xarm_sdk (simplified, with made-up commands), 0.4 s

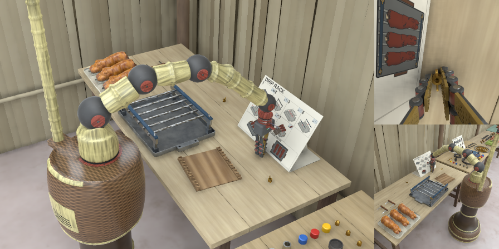R 714 -355 20, 1 0 -100, -99 14 -1, 15. Base. Camera -868 -1259 1462, 61 53 -58, 66 -75 0
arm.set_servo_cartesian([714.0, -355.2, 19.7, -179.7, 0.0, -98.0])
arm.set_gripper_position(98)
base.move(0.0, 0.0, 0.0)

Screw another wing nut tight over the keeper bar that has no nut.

arm.set_servo_cartesian([712.4, -344.2, 71.1, -179.6, -0.1, -94.6])
arm.set_gripper_position(59)
base.move(-0.1, -0.1, 0.0)
